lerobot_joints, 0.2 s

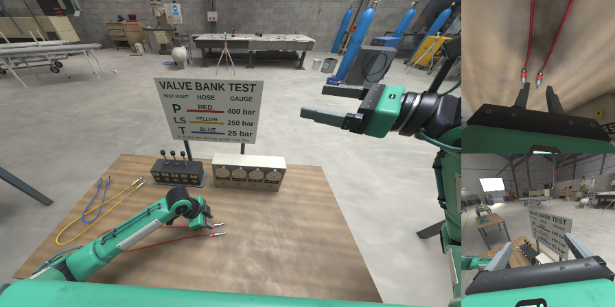R joints 47 50 -6 141 -101 62 16, 462 -167 564, 62 78 -13, 79 -61 8, 110. L joints 17 38 -45 125 49 -83 -21, 408 102 56, 8 -41 -91, 98 20 -1, 34. Torso joints 679. Base. Camera 137 4 705, 73 4 -68, 5 -100 0
{"right_j1.pos": 46.6, "right_j2.pos": 50.4, "right_j3.pos": -6.5, "right_j4.pos": 140.7, "right_j5.pos": -101.4, "right_j6.pos": 61.8, "right_j7.pos": 16.2, "right_grip.pos": 100, "left_j1.pos": 17.1, "left_j2.pos": 37.5, "left_j3.pos": -44.6, "left_j4.pos": 124.7, "left_j5.pos": 49.4, "left_j6.pos": -82.5, "left_j7.pos": -21.3, "left_grip.pos": 31, "t1.pos": 679.1, "forward.pos": 0.0, "left.pos": 0.0, "turn_left.pos": 0.0}

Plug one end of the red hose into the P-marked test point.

{"right_j1.pos": 46.6, "right_j2.pos": 50.4, "right_j3.pos": -6.5, "right_j4.pos": 140.7, "right_j5.pos": -101.4, "right_j6.pos": 61.8, "right_j7.pos": 16.1, "right_grip.pos": 100, "left_j1.pos": 16.8, "left_j2.pos": 36.8, "left_j3.pos": -45.3, "left_j4.pos": 123.5, "left_j5.pos": 48.4, "left_j6.pos": -81.6, "left_j7.pos": -21.7, "left_grip.pos": 31, "t1.pos": 679.0, "forward.pos": 0.2, "left.pos": -0.2, "turn_left.pos": 0.0}
